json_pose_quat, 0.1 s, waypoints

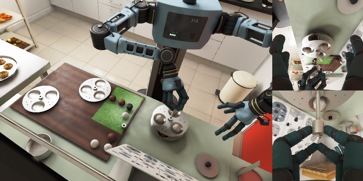R 527 -12 185, 61 36 -71, -50 87 0, 16, tips 18 -15 130, 19 17 130, -19 5 127, -19 -6 128. L 565 171 190, -10 -37 -92, 97 -26 0, 112, tips 19 66 131, 19 -66 131, -19 -66 131, -19 66 131. Base. Camera 973 -187 776, -65 -1 -76, -12 99 9
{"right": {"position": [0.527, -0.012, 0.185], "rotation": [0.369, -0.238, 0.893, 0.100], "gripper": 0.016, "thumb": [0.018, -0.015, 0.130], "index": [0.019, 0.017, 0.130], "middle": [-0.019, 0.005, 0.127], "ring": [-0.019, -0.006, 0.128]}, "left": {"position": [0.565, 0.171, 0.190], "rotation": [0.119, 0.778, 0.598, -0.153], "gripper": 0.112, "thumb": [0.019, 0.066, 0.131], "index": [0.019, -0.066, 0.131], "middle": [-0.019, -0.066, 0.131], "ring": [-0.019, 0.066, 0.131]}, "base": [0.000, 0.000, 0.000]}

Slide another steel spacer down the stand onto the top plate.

{"right": {"position": [0.526, -0.013, 0.127], "rotation": [0.369, -0.243, 0.891, 0.103], "gripper": 0.001, "thumb": [0.018, -0.002, 0.124], "index": [0.019, -0.007, 0.119], "middle": [-0.019, -0.009, 0.120], "ring": [-0.019, 0.007, 0.121]}, "left": {"position": [0.566, 0.171, 0.190]}}
